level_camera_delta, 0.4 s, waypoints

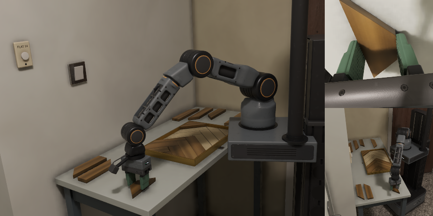R -128 577 1091, 0 100 0, -84 0 55, 48. Base. Camera 602, -2 27 96, 100 7 0

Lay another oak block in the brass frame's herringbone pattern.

R500460520500510500490 B500500500
